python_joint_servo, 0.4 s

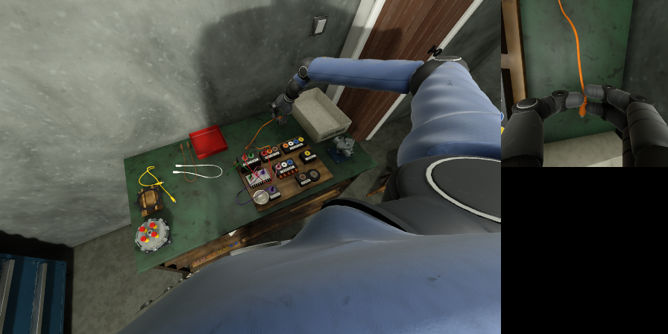R joints 65 60 -86 84 -53 -8 107, 828 -507 929, 27 15 -95, 96 0 28, 0, tips 0 -12 158, 15 8 159, -15 12 160. Torso joints 942. Base. Head -24 58. Camera 120 -38 1743, 48 -21 -85, -40 -92 0
arm.servo_j([1.132, 1.050, -1.499, 1.468, -0.920, -0.144, 1.872])
arm.gripper.move(0.000)
arm.move_thumb(0.000, -0.012, 0.158)
arm.move_index(0.015, 0.008, 0.159)
arm.move_middle(-0.015, 0.012, 0.160)
torso.move(0.942)
base.move(0.000, 0.000, 0.000)
head.move(-0.411, 1.012)

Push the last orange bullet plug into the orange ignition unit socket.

arm.servo_j([0.889, 1.273, -1.375, 1.682, -0.346, -0.044, 1.982])
arm.move_thumb(0.000, 0.000, 0.151)
arm.move_index(0.015, 0.001, 0.155)
arm.move_middle(-0.015, 0.001, 0.154)
